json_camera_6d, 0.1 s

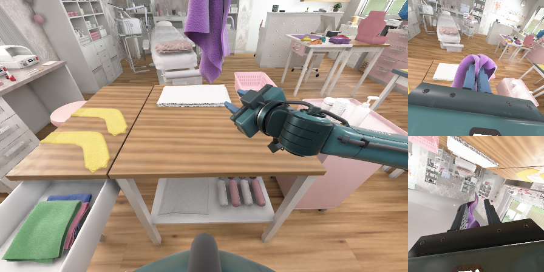R 83 -96 432, -37 -44 82, -74 68 3, 36. L 20 -371 299, 15 -42 90, 99 8 -13, 7. Base. Head 0 40. Camera 1280, 0 -77 -64
{"right": {"position": [0.083, -0.096, 0.432], "rotation": [0.566, 0.593, 0.573, -0.736, 0.676, 0.027], "gripper": 0.036}, "left": {"position": [0.020, -0.371, 0.299], "rotation": [0.016, -0.905, -0.426, 0.989, 0.077, -0.128], "gripper": 0.007}, "base": [0.000, 0.000, 0.000], "head": [0.002, 0.700]}

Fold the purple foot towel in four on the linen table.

{"right": {"position": [0.082, -0.112, 0.429], "rotation": [0.463, 0.615, 0.638, -0.804, 0.594, 0.010], "gripper": 0.036}, "left": {"position": [0.020, -0.372, 0.300], "rotation": [0.009, -0.905, -0.426, 0.992, 0.060, -0.108], "gripper": 0.006}, "base": [0.000, 0.000, 0.000], "head": [0.001, 0.699]}
